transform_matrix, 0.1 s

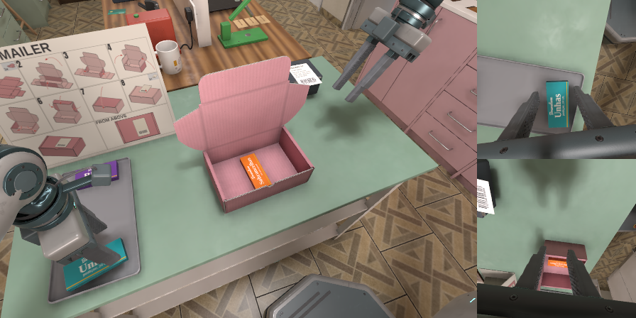R 548 -235 180, 9 46 -88, -98 20 1, 40. L 562 392 74, 0 0 -100, -100 -7 0, 66. Base. Camera 305 245 552, 48 -32 -82, -56 -83 0
right matrix: -0.180 -0.980 0.087 0.548 -0.865 0.200 0.461 -0.235 -0.469 0.008 -0.883 0.180; gripper: 0.040
left matrix: 0.066 -0.998 -0.004 0.562 -0.998 -0.066 -0.003 0.392 0.003 0.004 -1.000 0.074; gripper: 0.066
base: 0.000 0.000 0.000

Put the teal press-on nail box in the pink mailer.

right matrix: -0.180 -0.980 0.086 0.547 -0.865 0.199 0.461 -0.235 -0.469 0.008 -0.883 0.180
left matrix: -0.048 -0.999 -0.003 0.561 -0.999 0.048 0.005 0.426 -0.005 0.004 -1.000 0.070
